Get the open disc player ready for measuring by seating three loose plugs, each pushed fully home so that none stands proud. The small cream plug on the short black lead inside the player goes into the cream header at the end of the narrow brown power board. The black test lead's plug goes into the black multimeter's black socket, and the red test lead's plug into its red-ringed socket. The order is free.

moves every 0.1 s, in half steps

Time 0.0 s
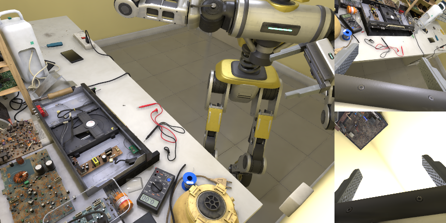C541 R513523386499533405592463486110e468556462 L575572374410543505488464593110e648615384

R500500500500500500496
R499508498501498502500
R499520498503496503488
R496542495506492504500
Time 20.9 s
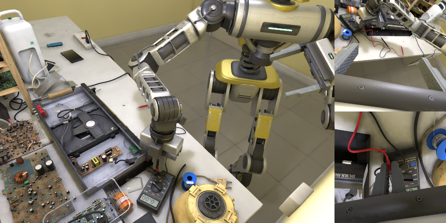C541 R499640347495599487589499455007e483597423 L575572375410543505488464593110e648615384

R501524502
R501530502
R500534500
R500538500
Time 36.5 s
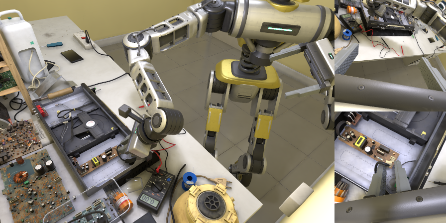C541 R471629358441577524521486597013e481575412 L575572374410543505488464593110e648615384

R499500498474534511500
R499500498483522507500
R499500498491510504487
R500498500496504502500
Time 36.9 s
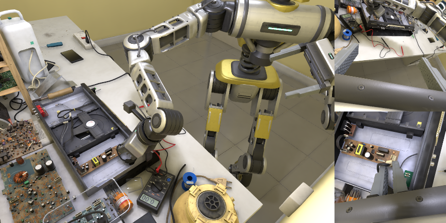C541 R471629357441577523538501592010e481576412 L575572374410543505488464593110e648615384

hold
R500500500
hold
hold
R500500500501496497500
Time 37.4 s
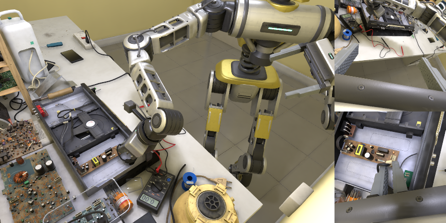C541 R471629357441577523538501592010e481576412 L575572374410543505488464593110e648615384

R500500500500492496500
R498500501501486493500
R499500503502478488500
R497500503503474486500
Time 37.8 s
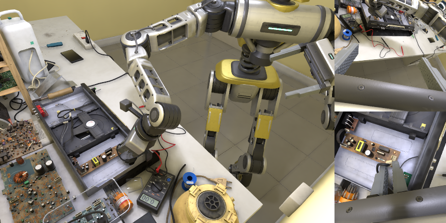C541 R471629358444581517526498597010e479575415 L575572374410543505488464593110e648615384

R497502503504472483500
R497502503503468481500
R498502505503468481500
R498502505503468481500
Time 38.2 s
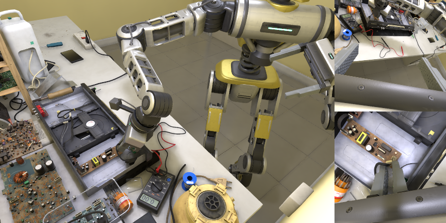C541 R470630359452588507502494600010e475573422 L575572374410543505488464593110e648615384

R497502503504470483500
R498502505502470484500
R500500504502470484500
R498500505504468483500
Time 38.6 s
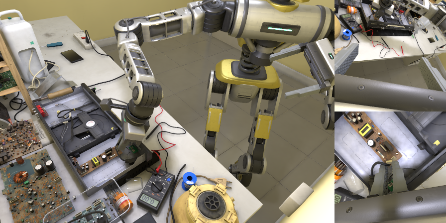C541 R470630360463593498478493597010e472571429 L575572374410543505488464593110e648615384

R498502505505468481500
R498502505503470481500
R498502505502470484500
R497502508504468483500
